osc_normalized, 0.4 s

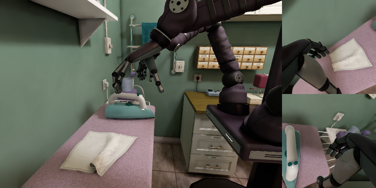R 583 -127 1094, -3 6 -100, 72 -69 -6, 65, tips 15 2 139, 21 82 140, 4 82 140, -12 83 136, -27 86 121. L 579 278 1139, 0 0 -100, -100 0 0, 114, tips 15 24 137, 21 -109 141, 4 -109 141, -13 -110 136, -28 -111 118. Camera 538 745 1264, 8 -95 -29, -100 -8 1

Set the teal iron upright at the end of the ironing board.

[0.184, 0.132, -0.015, 0.014, 0.016, -0.435, -0.16, 0.000, 0.000, 0.000, 0.000, 0.000, 0.000, 0.000, 0.000, 0.000, 0.000, 0.000, 0.000, 0.000, 0.000, 0.000, 0.000, 0.002, 0.000, 0.000, 0.000, 0.000, -1.00, 0.000, 0.000, 0.000, 0.000, 0.000, 0.000, 0.000, 0.000, 0.000, 0.000, 0.000, 0.000, 0.000, 0.000, 0.000]
